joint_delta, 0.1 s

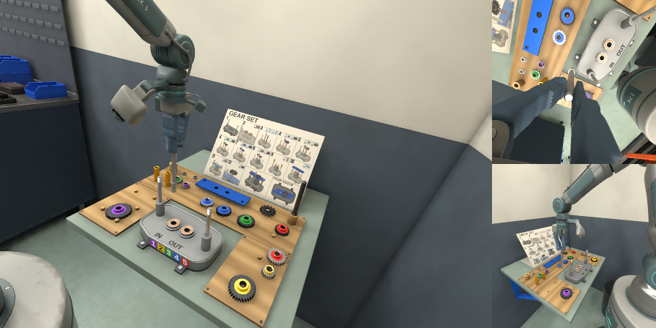R joints 22 14 110 0 55 -98, 471 -175 222, 1 0 -100, -97 24 -1, 14. Torso joints 198. Base. Camera -104 -390 503, 89 0 -45, 8 -98 16

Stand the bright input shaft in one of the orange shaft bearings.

R551457572496475452493
